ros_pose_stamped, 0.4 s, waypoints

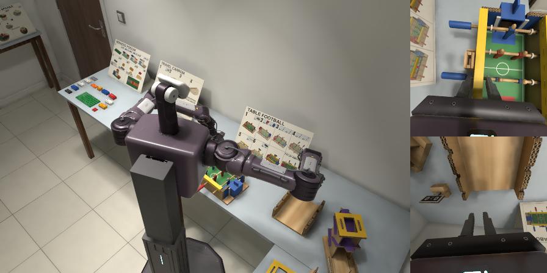R 381 -603 152, 27 -33 -90, 40 89 -21, 20. L 485 -64 91, -19 -38 -90, -90 44 1, 33. Base. Camera -765 -461 1446, 69 26 -68, 34 -94 -2
right_pose: {position: {x: 0.3806, y: -0.6028, z: 0.1519}, orientation: {x: 0.186, y: 0.958, z: -0.140, w: 0.168}}
right_gripper: {position: 0.0196}
left_pose: {position: {x: 0.4846, y: -0.0636, z: 0.0905}, orientation: {x: 0.517, y: -0.828, z: 0.114, w: 0.188}}
left_gripper: {position: 0.0330}
base: {forward: 0.0000, left: 0.0000, turn_left: 0.000}

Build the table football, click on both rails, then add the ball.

right_pose: {position: {x: 0.3755, y: -0.6169, z: 0.1499}, orientation: {x: 0.108, y: 0.979, z: -0.110, w: 0.135}}
right_gripper: {position: 0.0336}
left_pose: {position: {x: 0.4924, y: -0.0366, z: 0.1278}, orientation: {x: 0.544, y: -0.816, z: 0.128, w: 0.150}}
base: {forward: 0.0001, left: -0.0001, turn_left: 0.000}
